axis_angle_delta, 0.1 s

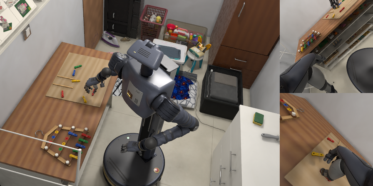R 151 -414 73, 1 1 -100, 77 -64 0, 24, tips 15 28 125, 21 66 125, 3 66 125, -11 48 115, -21 39 60. L 199 138 35, 0 0 -100, -50 86 0, 96, tips 15 12 123, 21 -106 124, 4 -106 125, -13 -107 122, -28 -104 102. Base. Camera 870 747 1622, -49 -46 -74, -77 63 11

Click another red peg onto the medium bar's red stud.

right position: -3.1 -2.4 -1.2; rotation: -0.05 0.02 -1.00 9.0; gripper: 2.4; thumb: 0.0 -0.1 0.0; middle: 0.0 0.0 0.0; ring: 0.0 0.0 0.0; little: 0.0 0.0 0.0
left position: 0.0 0.0 0.0
